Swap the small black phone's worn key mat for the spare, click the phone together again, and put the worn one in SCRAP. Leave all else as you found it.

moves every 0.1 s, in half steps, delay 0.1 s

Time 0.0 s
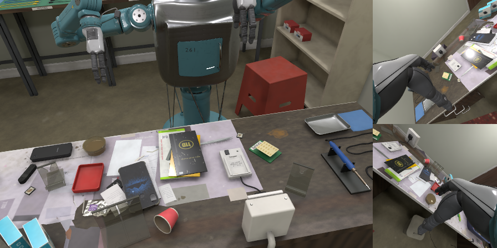C540 R424611458500600500513500401096t515488623i521606624m504606625e373602521 L536582456500600500487500599096t515512623i521394624m504394625e599555505

hold
B503503500
B512509500
B524517500
B535525500
B543531500
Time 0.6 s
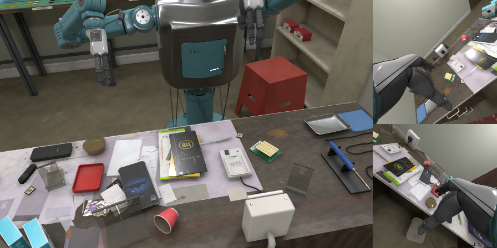C540 R428611454500600500513500401096t515488623i521606624m504606625e378602516 L540581452500600500487500599096t515512623i521394624m504394625e603555500

B546534500
B545534500
B542531500
B535526500
B526518500
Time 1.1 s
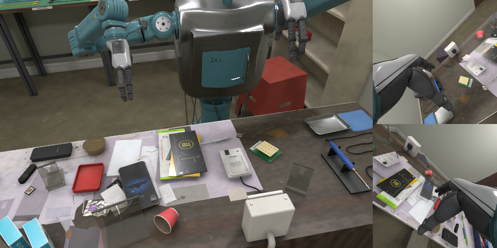C540 R452611430500600500513500401096t515488623i521606624m504606625e398602495 L563582427500600500487500599096t515512623i521394624m504394625e624555478

B514510500
hold
hold
hold
hold
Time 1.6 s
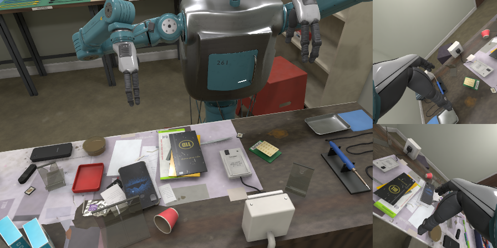C540 R456611426500600500513500401096t515488623i521606624m504606625e405602488 L568582423500600500487500599096t515512623i521394624m504394625e631555472

hold
hold
R479496509t500502501i500498501m500498500 L503504504500508500500t500498501i500502501m500502500
R455494519t500507501i500493501m500492500 L506510506500516500500t500493501i500507501m500508500
R431494531500498500500t500511501i500489501m500488500e511576506 L511514508500522500500t500489501i500511501m500512500
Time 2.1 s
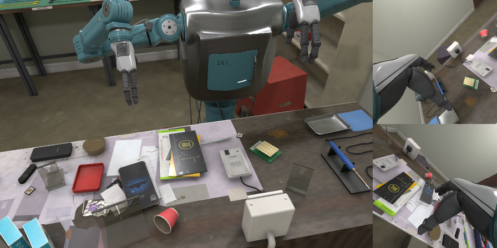C540 R453610427500600500513500401096t515489623i521605625m504605625e405604488 L568582423500600500491500600096t515511623i521395625m504395625e631556472

R412492536t500512501i500487500m500488500e505560523 L515518510500528500500t500488500i500513500m500512500
R397492530t500504500i500498500m500499500e500540538 L516520513500534500500t500496500i500502500m500501500
R388494517t500514501i500492501m500496500e497520539 L517520514500536500500t500486501i500508501m500504500
R385496501499498502500t500502500i500498500e492502539 L517520514499536502500t500497500i500503500
R385498490t500503500m500495500e489488537 L517522511499536502500t500497500i500503500m500505500
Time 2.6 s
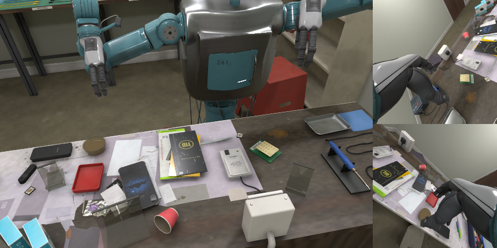C540 R428609433501600500514499401074t515504625i521591626m504594625e406618494 L572587427500600499519501598074t515496625i521409626m504406625e641562474

R386500483t500500499i500501500m500499500 L517522511500536500500t500499500m500501500
R388504480t501521498i500488500m500493499 L517520514500536500500t501480499i500511500m500507500
R398528474499498502500t500500499i500499500m500498500 L517522514500536500500t500501500i500501500m500502500
R413554468t500496500 L516522513500536500500t500493500i500505500m500505500
R431578464 L516522513500536500500t499511500i500494500m500498500
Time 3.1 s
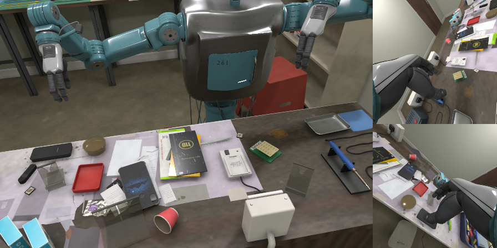C540 R399613428501600499516499401058t516513624i521585626m504588625e405616498 L577593430499600499550501586058t516487625i521415626m504412625e651572478

R448592462 L516520513502536501500
R458600461 L518520512502536501500m500498500
R459602462 L518520512500536500500i500499499
R463598464 L517522514500536500500e518522517
R465588467497498501500 L516522513500536500500
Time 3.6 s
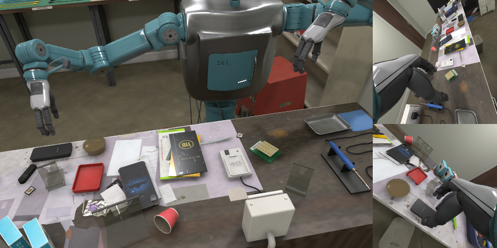C540 R387635420501600499516499401069t515505624i521589626m504589625e406622499 L581598433499600499574501567069t515495625i521411626m504411625e656581481

R473570474 L516522513500536500500
R481550481 L516520513500536500500
R490524490 L516520513500534500500
L515518510500530500500
L511514508500524500500
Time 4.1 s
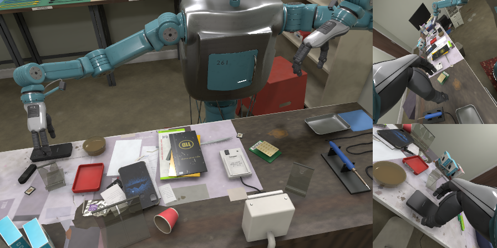C540 R381651414501600498517498401069t515505624i521589626m504589625e408624496 L585604437498600499593502537069t515495625i521411625m504411625e659587484

L508510507500516500500
L505506503500508500500
hold
L500500500
hold
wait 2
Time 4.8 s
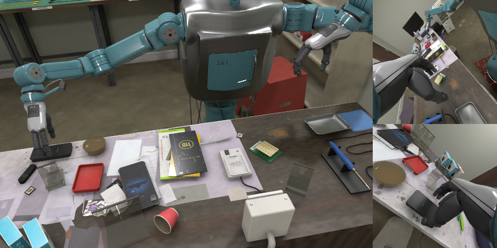C540 R381651414501600498517498401069t515505624i521589626m504589625e408624496 L587606438498600499596502528069t515495625i521411625m504411625e660589484

R500504500
R498506499
R498510499
R499510497
R499510497500502500500
R498508499
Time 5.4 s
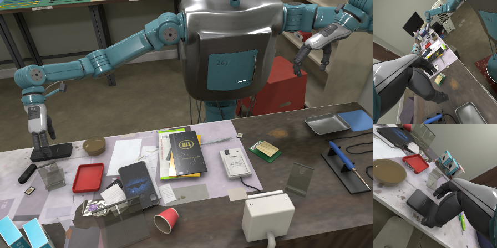C540 R381653413501600498517498401069t515505624i521589626m504589625e408624496 L587606438498600499596502528069t515495625i521411625m504411625e660589484

R500510500
R500510500
R500510500
R500510500
R500510500
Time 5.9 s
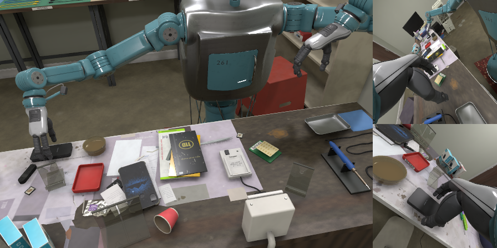C540 R380655413501600498516498401069t515505624i521589626m504589625e408625496 L587606438498600499596502528069t515495625i521411625m504411625e660589484

R500510500
R500510500
R500510500
R500508500
R500506500
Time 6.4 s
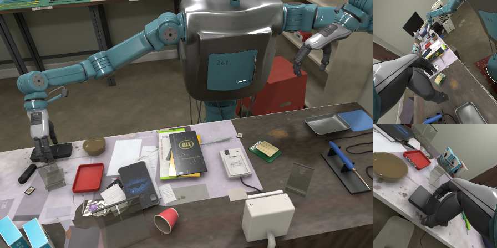C540 R380658413501600498516498401069t515505624i521589626m504589625e409627497 L587606438498600499596502528069t515495625i521411625m504411625e660589484

R500506500
R500506500
R500506500
R500500500
hold
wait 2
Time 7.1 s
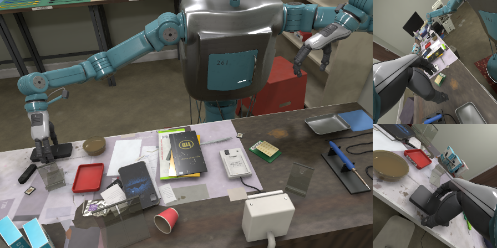C540 R380659413500600499516498401070t515504624i521589626m504589625e409627497 L587606438498600499596502528069t515495625i521411625m504411625e660589484

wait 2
Rt500503500i500498500m500497500
R501498498t500505500i500496500m500495500
R502498496
Rt500505500i500496500m500495500
R500500500t500504500i500496500m500495500
Rt500504500i500496500m500495500
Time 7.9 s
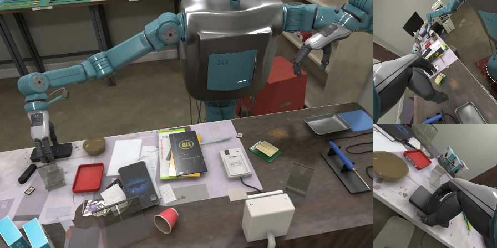C540 R381659413501600498516498401060t515509624i521584626m504583625e409627496 L587606438498600499596502528069t515495625i521411625m504411625e660589484

Rt500504500i500496500m500495500
R500498500t500504500i500495500m500495500
R500486500t500504500i500495500m500501500
R500472500t500499500i500495500m500501500
R500468500t500501500i500499500m500499500
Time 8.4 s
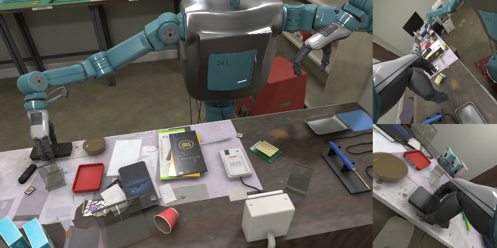C540 R381657413501600498516498401051t515513624i521578626m504579626e409626496 L587606438498600499596502528069t515495625i521411625m504411625e660589484

R500474500t500508499i500495499m500495499
R500486500t501516498i500492499m500493499
R500494500t501520497i500489498m500493498
hold
Rt501520497i499488498m500491498
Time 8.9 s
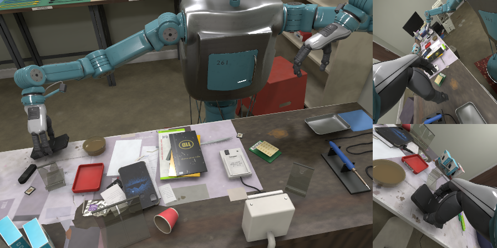C540 R381652413501600498516498401048t516515624i521577625m504578625e408624496 L587606438498600499596502528069t515495625i521411625m504411625e660589484

R500496500
R500478500
R502452501
R504424500
R515410501500496500500
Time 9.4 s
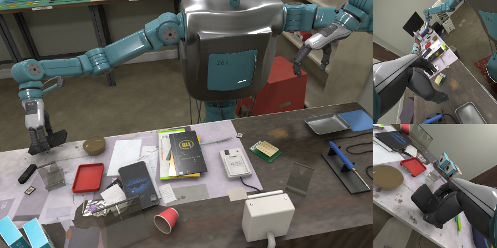C540 R381646413501600498516498401047t516514624i521576625m504578625e407622496 L587606438498600499596502528069t515495625i521411625m504411625e660589484

R549422502500488500500
R582448504500480500500
R603476504500474500500
R610494503500472500500
R614502503500470500500
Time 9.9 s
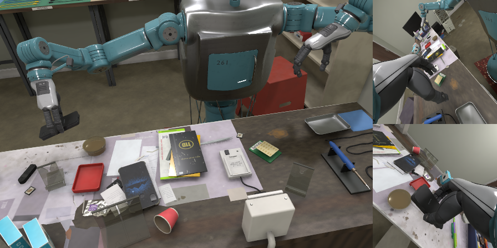C540 R399631413500600498531498405047t516514624i521576625m504578625e406618495 L587606438498600499596502528069t515495625i521411625m504411625e660589484

R616502504501470498500
R614500503501470498500e501500498
R614502503501470498500e498492495
R616502504501470498500
R616500504499470497500
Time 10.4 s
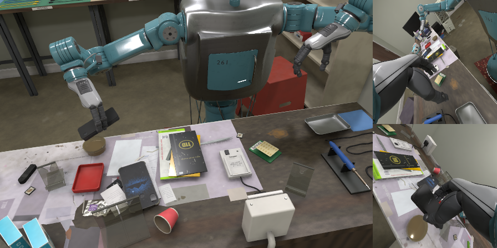C540 R426631414500600499553499415047t516514624i521576625m504578625e407620494 L587606438498600499596502528069t515495625i521411625m504411625e660589484

R615498501499470497500
R615500501499470497500
R607502504499474497500
R598502503499476497500e514498453
R599500502501474498500e534542430
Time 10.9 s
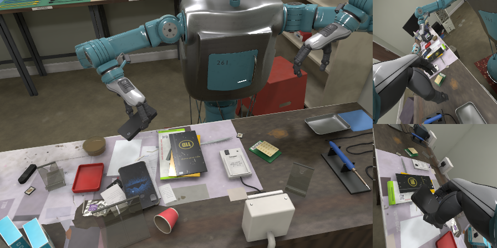C540 R458631416500600499575499434047t516514624i521576625m504578625e405610489 L587606438498600499596502528069t515495625i521411625m504411625e660589484

R610500499501472498500e551558414
R615498501498472499500
R616498504498470499500
R614500503500470500500t500520497i500489498
R613500502501472498500
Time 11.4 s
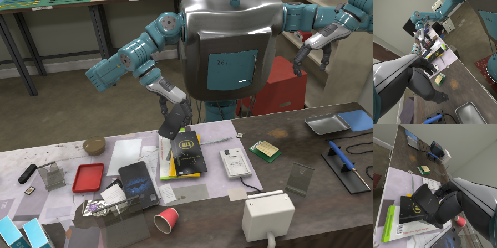C540 R488631416501600499589499455047t516514624i521576625m504578625e419621468 L587606438498600499596502528069t515495625i521411625m504411625e660589484

R612500504499472497500
R613500505498470499500
R614500503500470500500
R614502503500472500500
R610512503500472500500
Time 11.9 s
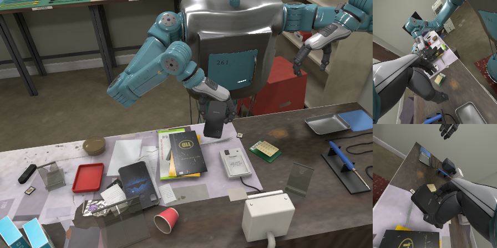C540 R518632417501600500598499481047t515514624i521576625m504578625e441625449 L587606438498600499596502528069t515495625i521411625m504411625e660589484

R609524505499472497500
R606536503499474497500
R604544502500474500500
R604546502500474500500
R603546504499474497500
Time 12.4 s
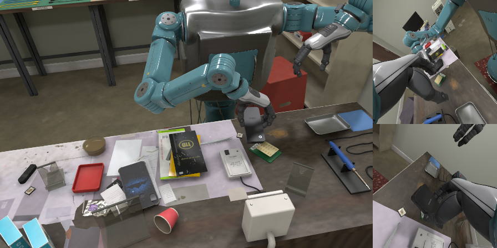C540 R547640417501600501600499506047t515514624i521576625m504578625e465627441 L587606438498600499596502528069t515495625i521411625m504411625e660589484

R603548504499474497500
R601548503498474499500
R591546504498478499500
R576542503498482499500
R550538500498488499500e542486502
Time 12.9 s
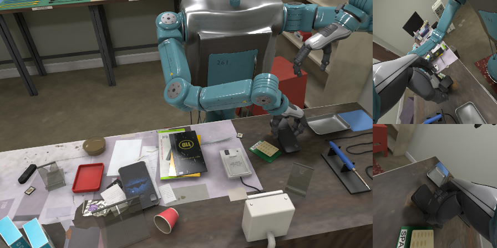C540 R573653419501600501596499528047t515514624i521576625m504578625e489627440 L587606438498600499596502528069t515495625i521411625m504411625e660589484

R523534499e511486497
R505524498501500498500e495494497
R498510499501500498500
hold
hold
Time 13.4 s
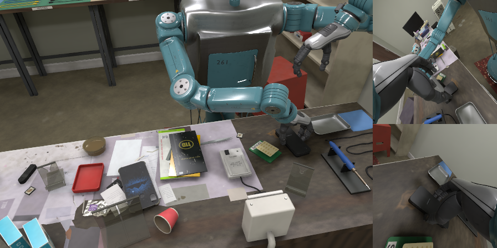C540 R578659418502600500595498532047t515515624i521576625m504577625e494624441 L587606438498600499596502528069t515495625i521411625m504411625e660589484

Rt501519497m500494499
Rt500509499i500495499m500497499
Rt500499500i500501500m500499500
Rm500501500
Rt500498500i500501500m500501500
Rt500498500i500502500m500502500
Rt500496500i500503500m500503500
Rt500490500i500510500m500510500
Rt501488500i500510500m500510500
Rt501488500
Rt501492499
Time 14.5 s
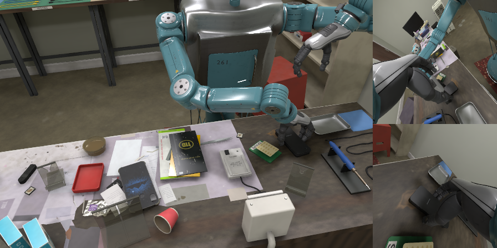C540 R578659418502600500595498532065t515506624i521586625m504587625e494624441 L587606438498600499596502528069t515495625i521411625m504411625e660589484

R500500500
hold
Rt500503500
R500496500t500505501
R500482500
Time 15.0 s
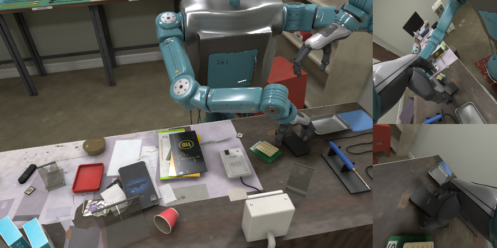C540 R578659418502600500595498532076t516499624i521589625m504589625e494625441 L587606438498600499596502528069t515495625i521411625m504411625e660589484

R500462500
R502454501t500502500
R502460501
R500474500
R500488500
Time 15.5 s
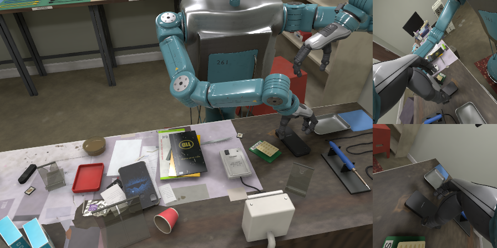C540 R578650418502600500595498532070t516504624i521589625m504589625e494621439 L587606438498600499596502528069t515495625i521411625m504411625e660589484

hold
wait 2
Rt500499500i500501500m500498500
Rt499495501i498506501m500486496
Rt499489500i496511500m501466480
Rt500486499i495514499m502460462
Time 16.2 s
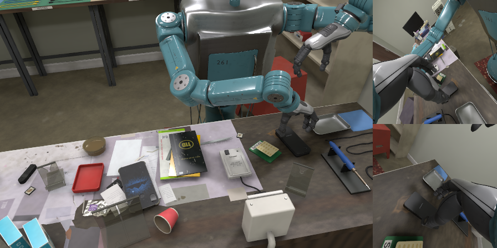C540 R578649418502600500595498532070t515503625i521591626m504586625e495620439 L587606438498600499596502528069t515495625i521411625m504411625e660589484

Rt500488498i496510498m502470459
Rm501486472
hold
Rm500498493
Rt500503501m500500495
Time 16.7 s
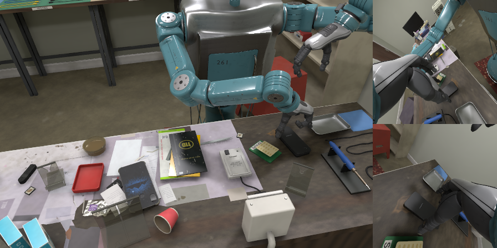C540 R578649418502600500595498532072t515488623i515606624m506544580e495620439 L587606438498600499596502528069t515495625i521411625m504411625e660589484

R496500507496500500500t500510501i499495501
R491500520489500496500t500511501i499489501
R484500537481500494500t500512500i500489501
R478502552474500493500t500501500i500496501
R475502562469502490500t500506501i500493501m501500499 L497510496
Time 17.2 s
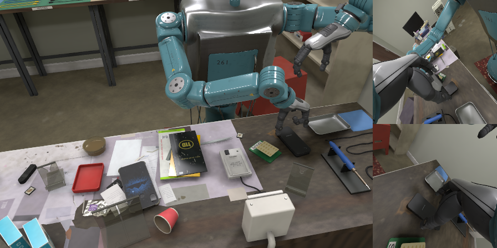C540 R576649422504600492595499532056t515499624i515595625m506544575e489623439 L587606438498600499596502528069t515495625i521411625m504411625e660589484

R474502565467502489500t500504500i500496500 L494528490
R476502564467500489500t500504500i500497500 L487550482500498500500
R478502561469500490500t500502499i500498499 L484568475
R481502551475500491500t500505500i500494500 L481582472500498500500
R485502540481498492500t500501500i500499500 L479590468
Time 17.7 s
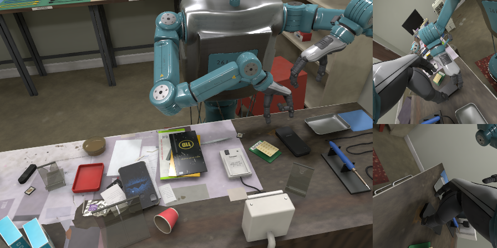C540 R570649436512593466595499531048t515504625i515591626m507544574e476631441 L585614435498600500596502529069t515495625i521411625m504411625e659593483

R490500522489498496500t500499500i500501500 L479592468500498500500e490534485
L479592468500496500500e486532483
L481588469e485534482
L481582472498498499500
R500500500 L485564478
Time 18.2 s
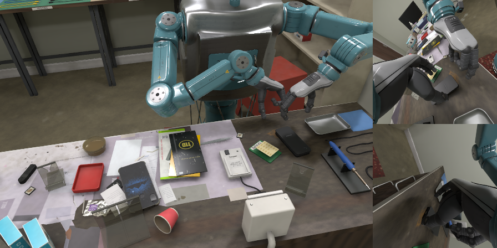C540 R568649443516588455595499532047t515505624i515589625m507544574e473633443 L579640426498600500595502531069t515495625i521411625m504411625e656603478

L488546484
L492528489
hold
L500502500
hold
